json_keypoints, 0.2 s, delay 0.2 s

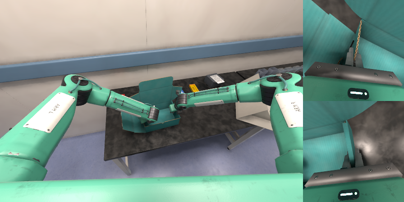R 623 -185 44, 33 6 -94, 22 -97 1, 9. L 582 34 28, 44 24 -86, 50 -87 2, 3. Base. Head -1 49. Camera 132 -4 731, 66 -2 -75, -3 -100 0
{"right": {"points": [583.6, -192.2, 157.5, 619.7, -170.8, 44.2, 626.2, -199.1, 44.6]}, "left": {"points": [528.9, 5.1, 131.3, 587.8, 24.1, 27.8, 576.4, 43.8, 27.5]}, "base": [0.0, 0.0, 0.000], "head": [-0.026, 0.851]}

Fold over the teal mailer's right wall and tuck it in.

{"right": {"points": [584.1, -193.9, 136.4, 619.6, -171.9, 23.1, 625.3, -197.8, 23.0]}, "left": {"points": [527.0, 6.4, 120.7, 588.8, 25.9, 19.0, 577.1, 45.9, 18.4]}, "base": [-0.1, 0.0, 0.000]}
